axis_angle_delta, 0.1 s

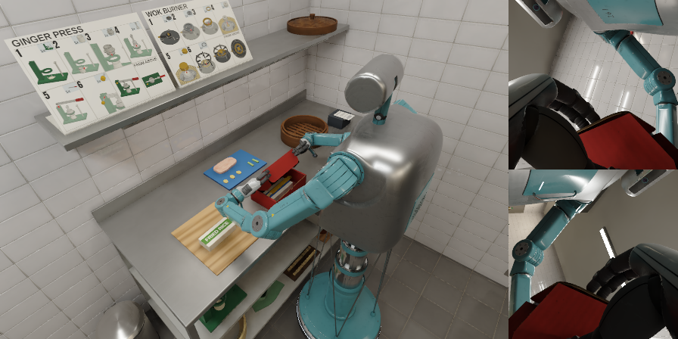R 427 -114 174, 16 96 -24, -52 28 80, 58, tips 16 9 125, 21 82 125, 4 83 125. L 426 115 174, 16 -96 -24, 53 29 -80, 58, tips 17 -9 124, 21 -80 125, 4 -83 125. Base. Camera -242 851 1027, 55 -56 -62, -74 -67 -6

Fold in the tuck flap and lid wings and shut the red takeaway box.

right position: -0.7 0.3 -0.6; rotation: -0.31 -0.90 0.29 4.1; gripper: 4.3; thumb: 0.1 0.3 0.0; index: 0.0 -0.3 0.0; middle: 0.0 -0.3 0.0
left position: -0.7 -0.4 -0.6; rotation: 0.39 -0.86 -0.32 3.7; gripper: 4.2; thumb: 0.3 -0.5 0.0; index: 0.0 0.1 0.0; middle: 0.0 0.6 0.0
base: 0.0 0.0 0.0
